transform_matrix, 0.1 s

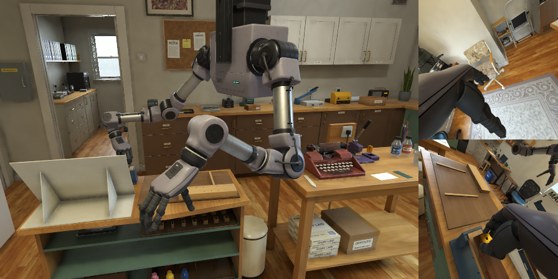R 427 -439 968, 0 0 -100, -29 96 0, 19, tips 16 28 124, 22 63 125, 5 63 125, -11 40 64, -27 38 58. L 488 350 1125, 0 0 -100, -100 0 0, 96, tips 15 12 123, 26 -105 124, 5 -106 125, -16 -106 122, -40 -102 103. Base. Camera 666 854 1478, -48 -83 -30, -86 50 -1
right matrix: -0.958 -0.286 -0.004 0.427 -0.286 0.958 0.002 -0.439 0.003 0.003 -1.000 0.968; gripper: 0.019; thumb: 0.016 0.028 0.124; index: 0.022 0.063 0.125; middle: 0.005 0.063 0.125; ring: -0.011 0.040 0.064; little: -0.027 0.038 0.058
left matrix: 0.001 -1.000 0.002 0.488 -1.000 -0.001 -0.001 0.350 0.001 -0.002 -1.000 1.125; gripper: 0.096; thumb: 0.015 0.012 0.123; index: 0.026 -0.105 0.124; middle: 0.005 -0.106 0.125; ring: -0.016 -0.106 0.122; little: -0.040 -0.102 0.103
base: 0.000 0.000 0.000

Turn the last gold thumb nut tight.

right matrix: -0.997 0.074 0.001 0.426 0.074 0.997 -0.004 -0.439 -0.002 -0.004 -1.000 0.967; gripper: 0.004; thumb: 0.018 0.054 0.115; index: 0.021 0.050 0.121; middle: 0.005 0.052 0.120; ring: -0.011 0.040 0.061; little: -0.027 0.038 0.056
